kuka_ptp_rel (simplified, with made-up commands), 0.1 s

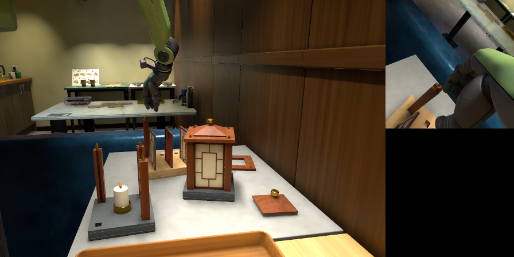R joints -59 101 90 32 51, 343 -434 238, 4 0 -100, 52 85 2, 37, tips 15 21 124, 24 72 126, 6 73 125, -10 40 66. Torso joints 900. Base. Camera -459 -1007 402, 86 44 -25, 45 -89 0

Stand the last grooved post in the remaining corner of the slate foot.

PTP_REL {A1 0.89, A2 -0.68, A3 3.10, A4 -5.31, A5 1.24}
GRIP(36.9)
